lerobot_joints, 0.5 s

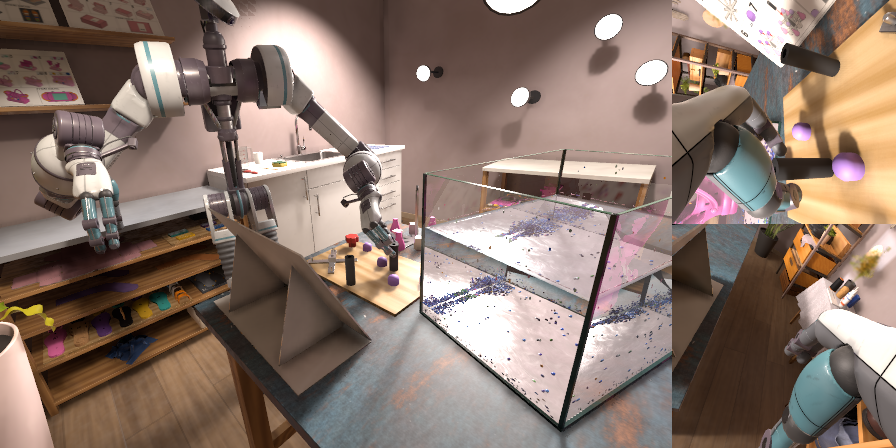R joints -3 44 14 140 38 -87 25, 447 -362 252, 0 0 -100, 100 0 0, 119, tips 21 -14 152, 30 130 154, 6 130 155. L joints 12 47 -25 117 13 -51 -11, 598 312 85, 43 43 -79, -71 71 0, 24, tips 22 -27 153, 22 -89 155, 8 -54 93. Torso joints 554. Camera 1262 -199 470, -84 42 -34, 47 88 -7
{"right_j1.pos": -2.7, "right_j2.pos": 44.2, "right_j3.pos": 13.5, "right_j4.pos": 140.1, "right_j5.pos": 38.1, "right_j6.pos": -86.9, "right_j7.pos": 25.4, "right_grip.pos": 100, "right_thumb_x.pos": 21.3, "right_thumb_y.pos": -13.6, "right_thumb_z.pos": 151.9, "right_index_x.pos": 29.9, "right_index_y.pos": 129.6, "right_index_z.pos": 153.6, "right_middle_x.pos": 5.7, "right_middle_y.pos": 130.3, "right_middle_z.pos": 154.5, "left_j1.pos": 12.2, "left_j2.pos": 47.1, "left_j3.pos": -25.0, "left_j4.pos": 117.1, "left_j5.pos": 12.5, "left_j6.pos": -51.0, "left_j7.pos": -11.5, "left_grip.pos": 20, "left_thumb_x.pos": 21.5, "left_thumb_y.pos": -27.3, "left_thumb_z.pos": 153.0, "left_index_x.pos": 22.4, "left_index_y.pos": -88.8, "left_index_z.pos": 154.8, "left_middle_x.pos": 8.5, "left_middle_y.pos": -54.1, "left_middle_z.pos": 93.4, "t1.pos": 554.5}

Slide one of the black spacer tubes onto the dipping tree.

{"right_j1.pos": -2.7, "right_j2.pos": 44.2, "right_j3.pos": 13.5, "right_j4.pos": 140.1, "right_j5.pos": 38.1, "right_j6.pos": -86.9, "right_j7.pos": 25.4, "right_grip.pos": 100, "right_thumb_x.pos": 21.2, "right_thumb_y.pos": -13.5, "right_thumb_z.pos": 151.9, "right_index_x.pos": 30.0, "right_index_y.pos": 129.5, "right_index_z.pos": 153.6, "right_middle_x.pos": 5.7, "right_middle_y.pos": 130.2, "right_middle_z.pos": 154.5, "left_j1.pos": 11.9, "left_j2.pos": 46.6, "left_j3.pos": -25.2, "left_j4.pos": 116.5, "left_j5.pos": 11.9, "left_j6.pos": -50.3, "left_j7.pos": -11.5, "left_grip.pos": 11, "left_thumb_x.pos": 21.7, "left_thumb_y.pos": -34.3, "left_thumb_z.pos": 153.0, "left_index_x.pos": 23.5, "left_index_y.pos": -79.1, "left_index_z.pos": 154.8, "left_middle_x.pos": 8.4, "left_middle_y.pos": -54.6, "left_middle_z.pos": 93.3, "t1.pos": 554.6}
